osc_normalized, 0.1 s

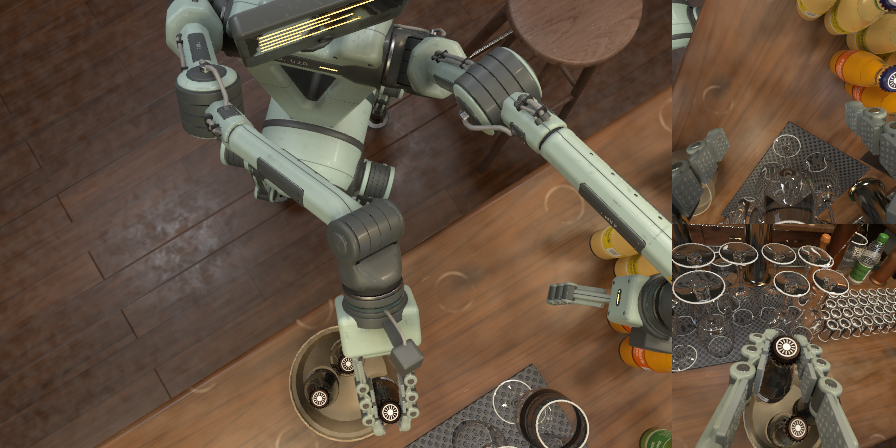R 642 247 251, 77 32 -56, 38 -92 0, 25. L 456 492 194, 0 0 -100, 0 100 0, 116. Camera 536 160 953, -14 -4 -99, -23 97 0

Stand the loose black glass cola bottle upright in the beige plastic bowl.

[0.023, -0.028, -0.020, -0.002, 0.004, -0.004, 1.00, 0.000, 0.000, 0.000, 0.000, 0.000, 0.000, -1.00]
